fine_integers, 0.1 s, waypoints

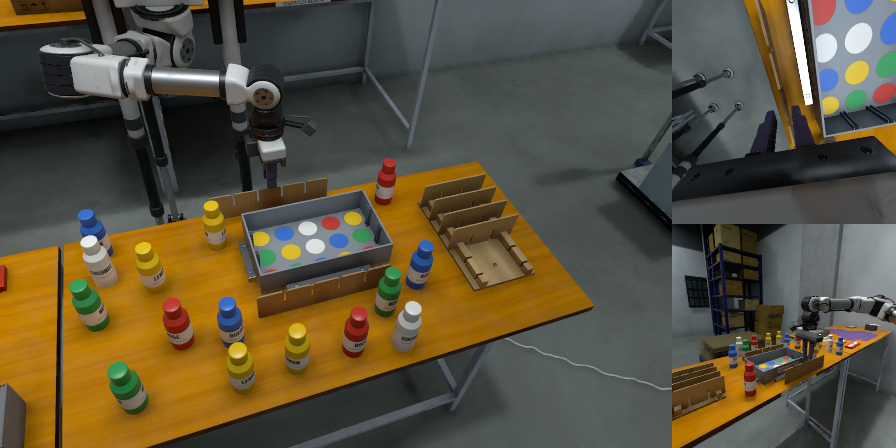R 649 201 98, 0 0 -100, 99 11 0, 22. Base. Camera 1449 134 824, -65 18 -73, 20 98 6
64865,20135,9761,-20922,-23432,7,2187,0,0,0

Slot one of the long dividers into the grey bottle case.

64866,20073,9486,-20832,-23488,-122,2187,1,3,0
